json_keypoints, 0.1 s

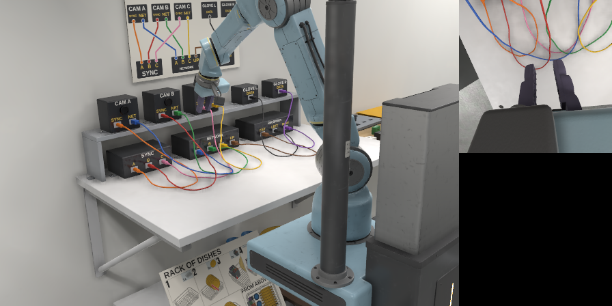R 549 59 1097, 42 0 -91, 1 -100 0, 22. Base. Camera -604 895 1401, 74 -60 -30, -64 -77 -4
{"arm": {"points": [498.5, 58.7, 1205.5, 548.8, 80.2, 1096.7, 549.2, 38.1, 1096.6]}, "base": [0.0, 0.0, 0.000]}

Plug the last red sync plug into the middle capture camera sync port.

{"arm": {"points": [459.6, 57.7, 1216.8, 509.3, 79.1, 1107.6, 509.7, 36.9, 1107.7]}, "base": [0.0, -0.2, 0.000]}
